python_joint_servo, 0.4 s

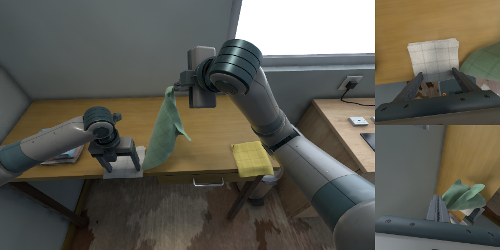R joints 54 11 -39 136 33 -116 -30, 574 0 1156, 67 37 -64, -69 0 -73, 2. L joints 49 45 -65 121 63 -99 68, 479 221 856, 0 0 -100, 1 -100 0, 96. Torso joints 767. Base. Head -3 49. Camera 134 -3 1489, 66 -3 -75, -5 -100 0
right.servo_j([0.946, 0.184, -0.689, 2.373, 0.572, -2.019, -0.525])
right.gripper.move(0.002)
left.servo_j([0.848, 0.781, -1.128, 2.118, 1.093, -1.730, 1.190])
left.gripper.move(0.096)
torso.move(0.767)
base.move(0.000, 0.000, 0.000)
head.move(-0.050, 0.851)

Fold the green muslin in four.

right.gripper.move(0.005)
left.servo_j([0.848, 0.779, -1.129, 2.117, 1.092, -1.731, 1.190])
